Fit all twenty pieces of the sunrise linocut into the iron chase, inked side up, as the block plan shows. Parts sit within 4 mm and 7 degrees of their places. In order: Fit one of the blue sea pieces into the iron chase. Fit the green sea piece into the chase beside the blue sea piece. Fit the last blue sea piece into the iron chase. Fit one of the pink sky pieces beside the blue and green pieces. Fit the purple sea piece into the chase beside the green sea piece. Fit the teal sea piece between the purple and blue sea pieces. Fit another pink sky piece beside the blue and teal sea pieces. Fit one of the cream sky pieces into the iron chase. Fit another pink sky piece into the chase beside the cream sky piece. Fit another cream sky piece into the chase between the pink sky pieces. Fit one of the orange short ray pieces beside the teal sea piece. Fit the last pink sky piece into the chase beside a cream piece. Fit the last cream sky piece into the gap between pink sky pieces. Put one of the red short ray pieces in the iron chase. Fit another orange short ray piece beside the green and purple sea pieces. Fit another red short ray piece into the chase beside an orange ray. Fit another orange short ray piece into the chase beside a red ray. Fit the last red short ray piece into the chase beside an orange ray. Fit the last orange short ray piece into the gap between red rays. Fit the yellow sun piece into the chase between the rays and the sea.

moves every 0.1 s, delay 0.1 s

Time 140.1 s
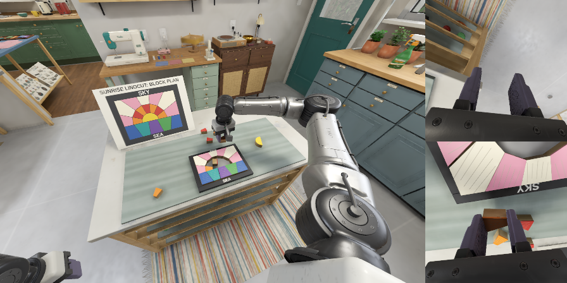C547 R512627370500600500407500464032e591574353 L405629247500600500423500436042e403583165 E440547

R507500454500493499500
R507502456500494499500
R507503461499494500500
R506503469499493500500
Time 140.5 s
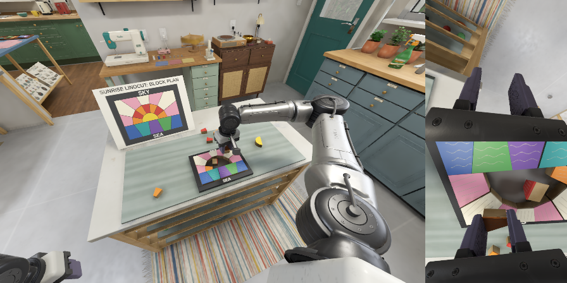C547 R514627352500600501411500455032e595574351 L405629247500600500423500436042e403583165 E440547

R504503477499493500500
R502503485499495500500
R501503491500496500500
R501501495
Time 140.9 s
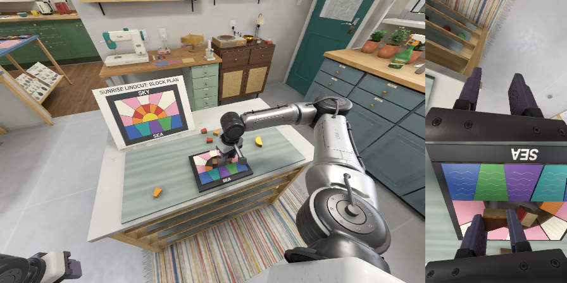C547 R516628343500600500415500447032e597574350 L405629247500600500423500436042e403583165 E440547

hold
R500500500
hold
hold
R500504501
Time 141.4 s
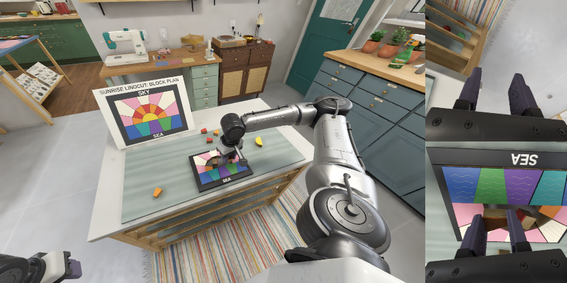C547 R516628342500600500416500446032e597574350 L405629247500600500423500436042e403583165 E440547

R500507501
R500509500
R500509500
R499511500
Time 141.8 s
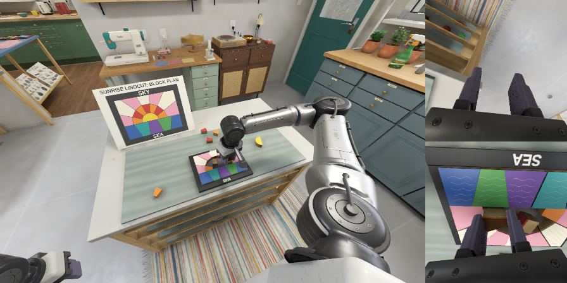C547 R516631342500600500416500446032e597574350 L405629247500600500423500436042e403583165 E440547

R500511500
R501509500
R503505500
R503503500
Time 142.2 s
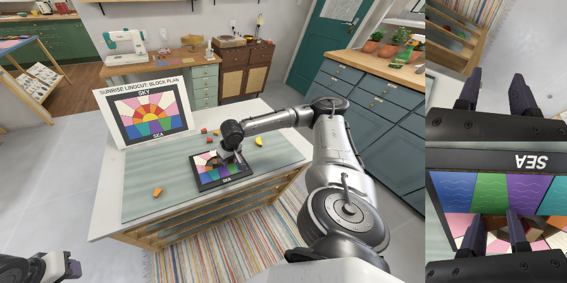C547 R516636342500600500416500446032e596574351 L405629247500600500423500436042e403583165 E440547

R503501499
hold
R502500500
hold
hold
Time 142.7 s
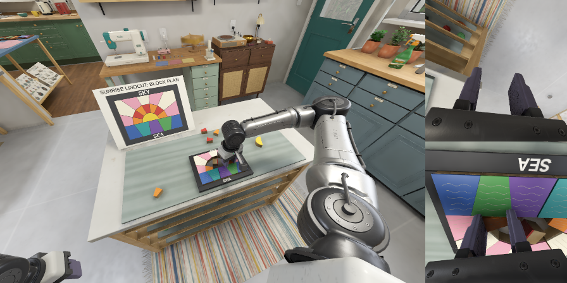C547 R517636342500600500416500446032e597574350 L405629247500600500423500436042e403583165 E440547

R501500501500500499515
R501500501500500499505
hold
hold
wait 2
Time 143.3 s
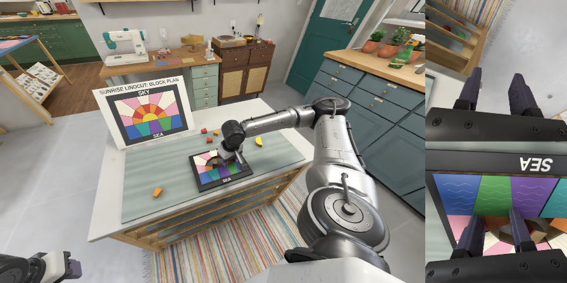C547 R518636342500600500416500446037e597574350 L405629247500600500423500436042e403583165 E440547

hold
hold
hold
R500496500
R500491500500501500500
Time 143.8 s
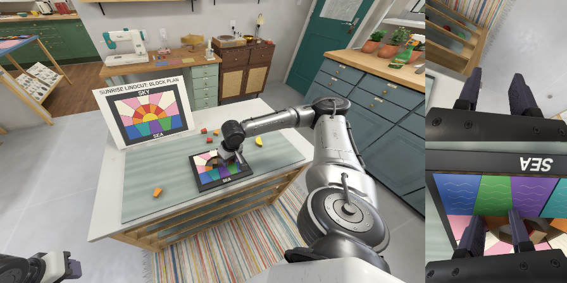C547 R518636342500600500416500446037e597574350 L405629247500600500423500436042e403583165 E440547

R496486500500505500500
R491484500500509500500
R485485500500513500500
R480489500500516500500
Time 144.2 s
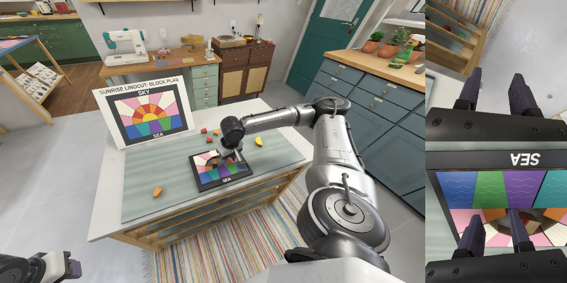C547 R516631342500600500412500452037e596574351 L405629247500600500423500436042e403583165 E440547

R478493500500518500500
R478497500500518500500
R481500500500518500500
R485501500500517501500
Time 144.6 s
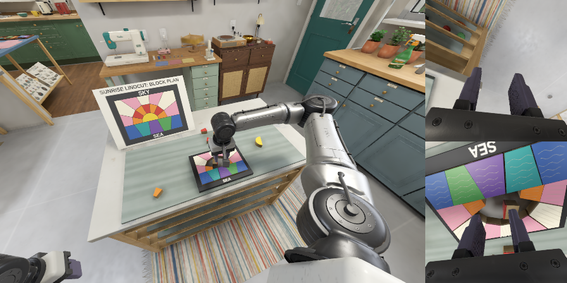C547 R507627342501600500403501475037e587575355 L405629247500600500423500436042e403583165 E440547

R490501500500514501500
R494501500500511500500
hold
hold
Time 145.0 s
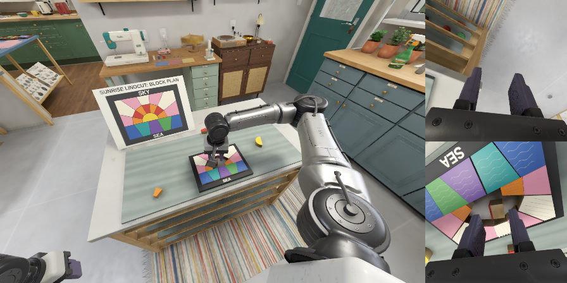C547 R502628342500600500400500497037e582576356 L405629247500600500423500436042e403583165 E440547

hold
hold
hold
R500504500
R500508500
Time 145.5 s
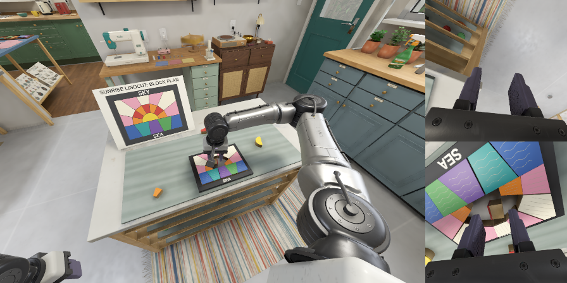C547 R502628342500600500400500498037e582576356 L405629247500600500423500436042e403583165 E440547

R500511500
R500513500
R500513500
R500511500
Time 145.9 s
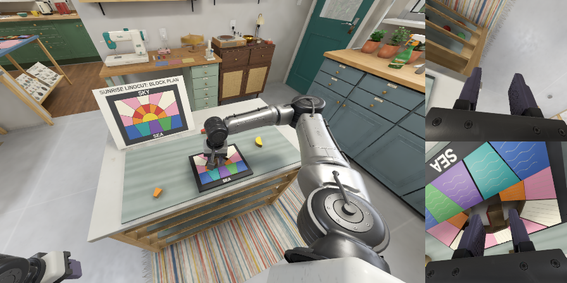C547 R502633342500600500400500498037e582577356 L405629247500600500423500436042e403583165 E440547

R500507500
R500504500
hold
hold
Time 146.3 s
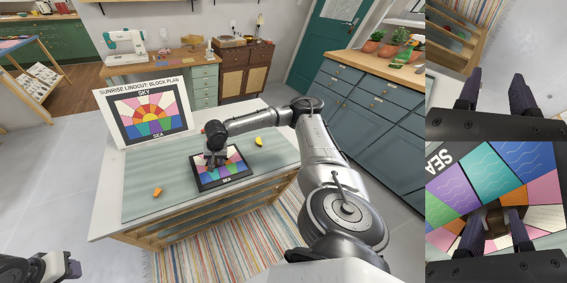C547 R502636342500600500400500498037e582578356 L405629247500600500423500436042e403583165 E440547

R500500500500501500480
hold
hold
hold
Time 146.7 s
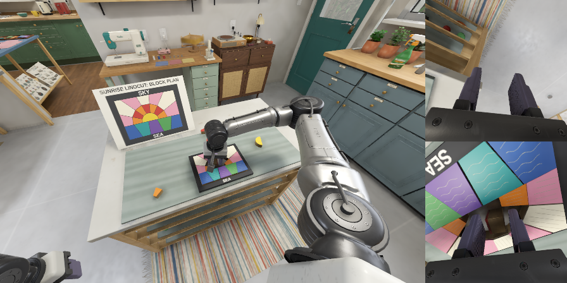C547 R502636342500600500400500499036e582578356 L405629247500600500423500436042e403583165 E440547

hold
hold
R500499500
R500495500500500500493
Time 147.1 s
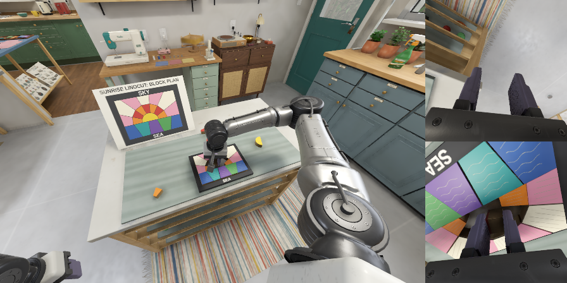C547 R502636342500600500400500499022e582578356 L405629247500600500423500436042e403583165 E440547

R500490500500500500504
R500485500
R500482500
R500487500
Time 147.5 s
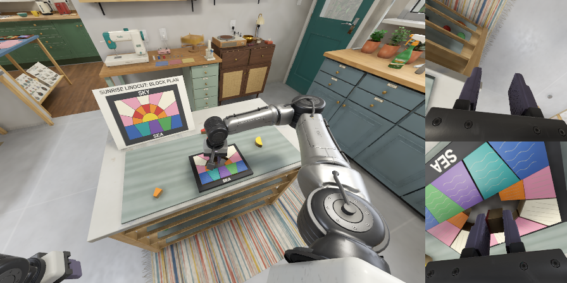C547 R502631342500600500400500498022e582577356 L405629247500600500423500436042e403583165 E440547

hold
hold
hold
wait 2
R496500499500503497500
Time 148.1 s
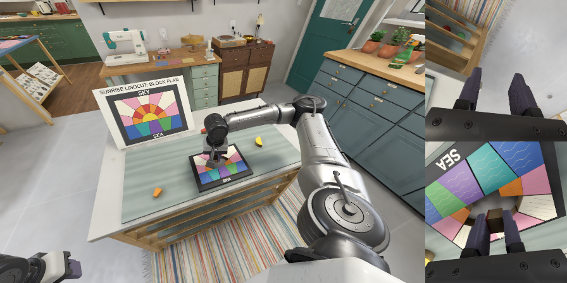C547 R502629342500600500400500499022e582576356 L405629247500600500423500436042e403583165 E440547

R492500498500507494500
R486499497500510491500e471500508
R482499496499513489500e465500508
R479498496498514488500
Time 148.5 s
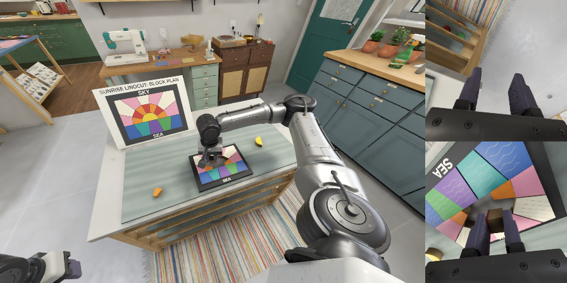C547 R498628341510599499401510510022e575577358 L405629247500600500423500436042e403583165 E440547

R478499495498513488500
R477500495498513489500
R477500495497513489500
R477500496496514489500
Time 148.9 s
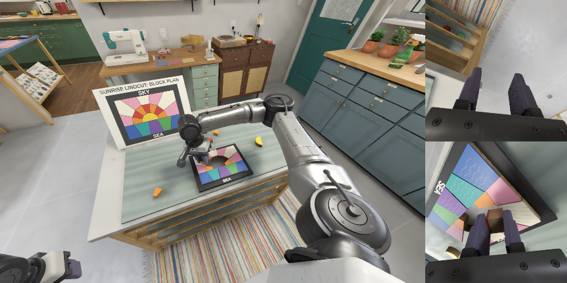C547 R488628340526596492408527529022e558578360 L405629247500600500423500436042e403583165 E440547

R477500497495514489500
R477500497495513490500
R477500497495513490500
R478500497494513490500
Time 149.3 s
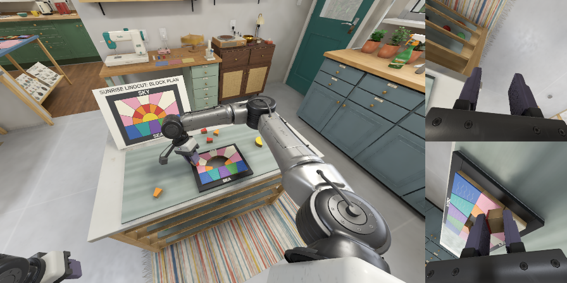C547 R479628338538590479421544543022e543580360 L405629247500600500423500436042e403583165 E440547

R478501497493514491500e473499495
R478501497493514491500e473495494
R478500498493513491500e473494493
R478500498492513492500e473496492
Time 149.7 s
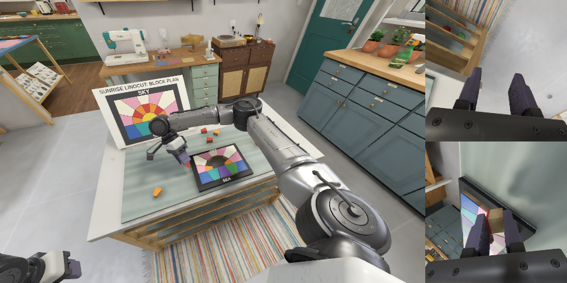C547 R469628337545581462439559552022e531580357 L405628247500600500423500436042e403583165 E440547

R478501498492514492500e476501492
R482501499492514493500
R486503500491513493500
R491506501490513493500
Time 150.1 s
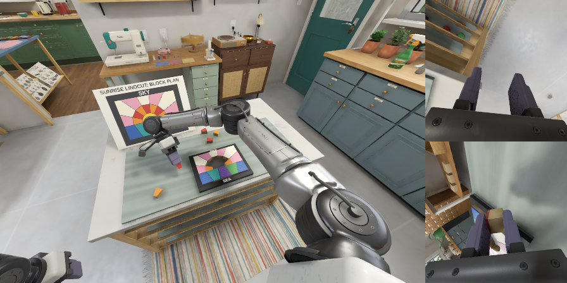C547 R461629336544570443457572555022e521581354 L405629247500600500423500436042e403584165 E440547

R494513501491513494500
R497518501492512495500
R499519501494509497500
R500514501496504498500
